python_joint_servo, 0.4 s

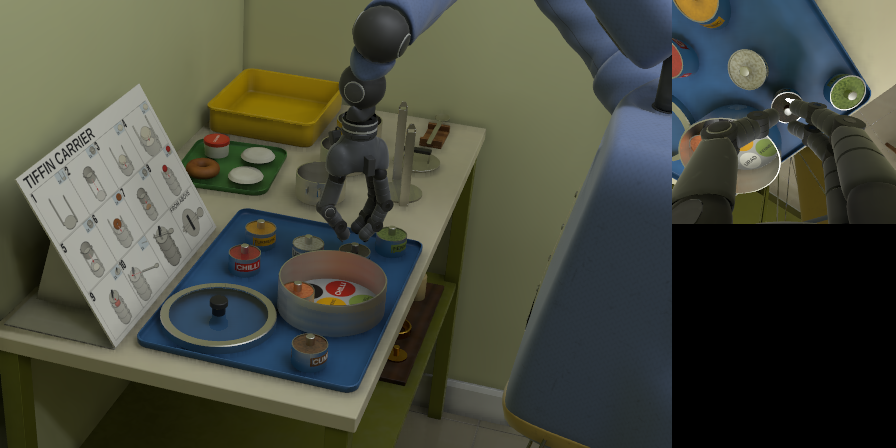R joints 119 33 -111 131 -71 16 -51, 560 -104 87, -1 0 -100, -54 -84 1, 12, tips 0 -18 177, 15 17 178, -15 16 178. Torso joints 556. Camera -228 1413 1011, 42 -77 -47, -86 -50 6
arm.servo_j([2.084, 0.573, -1.937, 2.293, -1.238, 0.273, -0.888])
arm.gripper.move(0.012)
arm.move_thumb(0.000, -0.018, 0.177)
arm.move_index(0.015, 0.017, 0.178)
arm.move_middle(-0.015, 0.016, 0.178)
torso.move(0.556)

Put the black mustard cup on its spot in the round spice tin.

arm.servo_j([2.044, 0.570, -1.951, 2.300, -1.230, 0.221, -0.882])
arm.move_index(0.015, 0.017, 0.179)
arm.move_middle(-0.015, 0.016, 0.179)
